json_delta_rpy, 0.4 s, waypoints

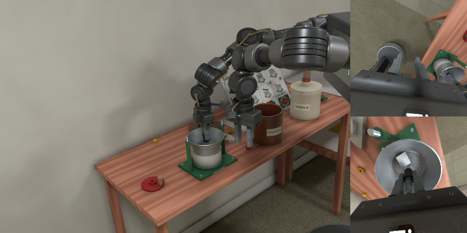R 647 -78 945, 0 0 -100, -40 92 0, 22. L 521 227 1082, 0 0 -100, 73 -68 0, 33. Base. Camera 655 1298 1707, 7 -90 -43, -99 -3 -11

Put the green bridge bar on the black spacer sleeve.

{"right": {"position": {"x": -0.1, "y": 0.2, "z": 1.2}, "grip": 0.39}, "left": {"position": {"x": -0.1, "y": 0.0, "z": 0.0}}}
